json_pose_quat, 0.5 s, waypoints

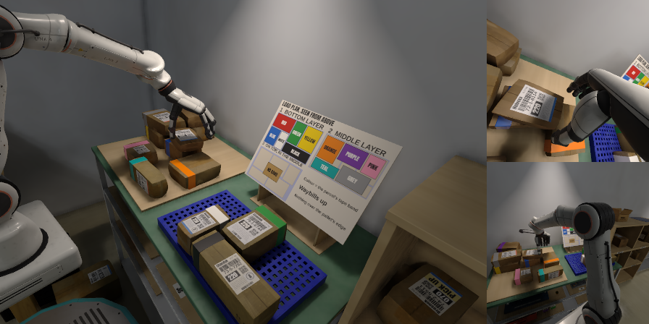R 691 32 166, -2 -1 -100, 87 -50 -1, 117, tips 21 -3 177, 30 136 178, 5 135 178, -18 136 173, -39 133 153. Base. Camera 67 -735 625, 68 53 -51, 65 -76 8
{"arm": {"position": [0.691, 0.032, 0.166], "rotation": [0.002, 0.865, 0.502, -0.010], "gripper": 0.117, "thumb": [0.021, -0.003, 0.177], "index": [0.030, 0.136, 0.178], "middle": [0.005, 0.135, 0.178], "ring": [-0.018, 0.136, 0.173], "little": [-0.039, 0.133, 0.153]}, "base": [0.000, 0.000, 0.000]}

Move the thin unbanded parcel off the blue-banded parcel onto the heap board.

{"arm": {"position": [0.716, 0.104, 0.163], "rotation": [0.000, 0.818, 0.576, -0.007], "thumb": [0.021, -0.002, 0.177], "middle": [0.005, 0.136, 0.178], "ring": [-0.018, 0.137, 0.173], "little": [-0.040, 0.138, 0.150]}}
